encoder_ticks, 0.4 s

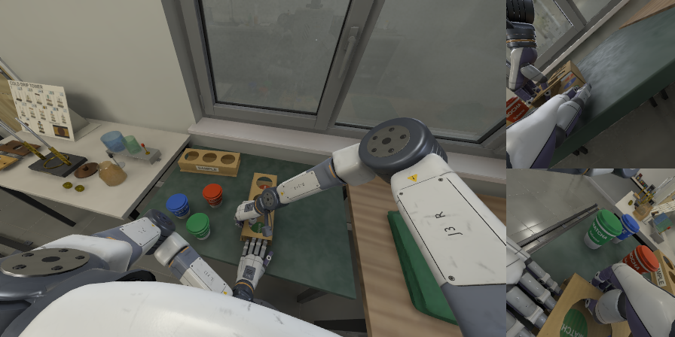R joints 95 -9 -143 88 -32 6 126, 397 124 750, 1 -6 -100, -13 99 -6, 0, tips 18 53 118, 21 65 125, 4 66 125, -12 66 122, -27 65 109. L joints 33 26 -118 113 -32 -99 114, 283 52 677, 31 0 -95, -95 0 -31, 30, tips 56 -104 74, 27 -143 97, 4 -154 102, -18 -144 98, -40 -124 84. Torso joints 691. Base. Camera 123 21 1402, 65 19 -74, 28 -96 0
3124,1947,424,3051,1682,2112,3478,0,18,53,118,21,65,125,4,66,125,-12,66,122,-27,65,109,2419,2341,710,3332,1680,922,3342,30,56,-104,74,27,-143,97,4,-154,102,-18,-144,98,-40,-124,84,691,0,0,2048

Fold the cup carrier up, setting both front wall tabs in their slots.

3125,1950,416,3050,1683,2116,3479,0,20,70,107,20,52,120,4,59,122,-12,63,121,-27,63,109,2423,2349,719,3335,1730,958,3337,15,56,-104,74,27,-137,103,6,-130,121,-17,-139,104,-40,-125,83,690,0,0,2048
